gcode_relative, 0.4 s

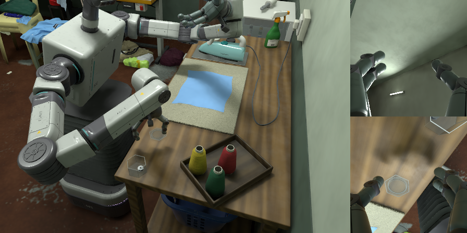R 459 -226 76, 0 -1 -100, -86 -51 1, 86, tips 0 -52 146, 12 50 147, -12 51 147. L 582 -115 519, -35 -90 27, 66 -3 75, 79, tips 0 49 145, 12 -48 147, -12 -47 147. Camera 769 -865 800, -23 70 -67, 95 31 0

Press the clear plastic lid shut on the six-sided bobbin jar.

T1 G91 G1 X2.2 Y54.1 Z-10.0 A0.0 B-0.3 C-0.5 S89.9
T1 M100 (index) 0.0 0.9 0.2
T2 G91 G1 X-0.1 Y0.5 Z0.1 A0.0 B0.0 C0.0 S79.8
